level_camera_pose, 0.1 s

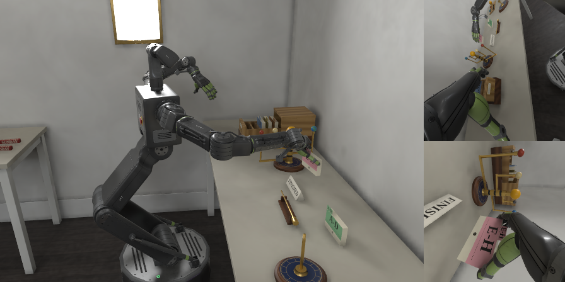R 432 642 1395, 74 66 12, -17 0 99, 96, tips 17 -21 119, 22 114 119, 4 112 123, -12 107 121, -28 104 102. L -58 518 1982, 15 98 15, -60 -3 80, 96, tips 15 37 107, 21 -130 106, 4 -130 108, -13 -131 104, -30 -124 84. Base. Camera 803, -1 37 93, 100 1 0
R608660599574566512483500599096t500500500i500500500m500500500r500500500l500500500 L486630745515598515440497580096t500500500i500500500m500500500r500500500l500500500 B500500500

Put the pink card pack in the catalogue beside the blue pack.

R606646606574566512484500599096t496511503i499489504m501487502 Lm500501500r500501499l500500499
